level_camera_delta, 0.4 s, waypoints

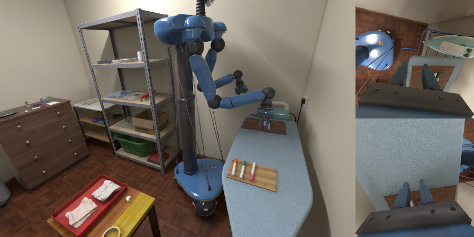R 526 519 938, 1 100 0, -87 0 50, 27. L 539 463 1332, 24 96 -14, 82 -28 -50, 40. Base. Camera 1476, -3 41 91, 100 8 0

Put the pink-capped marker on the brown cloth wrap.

R418500367500500500500 L500500500500500500501 B500500500
